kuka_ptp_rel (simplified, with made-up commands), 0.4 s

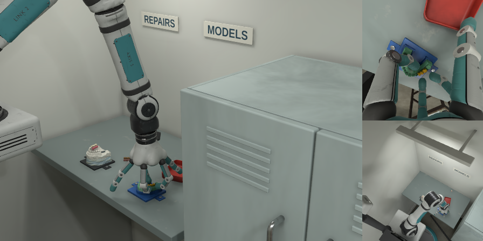R joints 23 43 122 -4 13 95, 448 -169 28, 4 -3 -100, -41 -91 1, 31, tips 0 -23 133, 104 -33 137, 13 18 132, -15 19 132, -106 -34 135. Torso joints 809. Base. Camera -332 -1017 695, 68 63 -37, 67 -74 -2

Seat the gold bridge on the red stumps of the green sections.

PTP_REL {A1 -0.05, A2 0.09, A3 -0.13, A4 0.00, A5 0.07, A6 0.05}
GRIP(59.8)
SET_thumb({thumb_x 0.0, thumb_y -13.5, thumb_z 5.4})
SET_index({index_x 7.8, index_y -2.4, index_z -6.2})
SET_middle({middle_x 4.7, middle_y 7.3, middle_z 6.1})
SET_ring({ring_x -5.5, ring_y 7.0, ring_z 5.9})
SET_little({little_x -3.2, little_y -0.9, little_z -2.1})
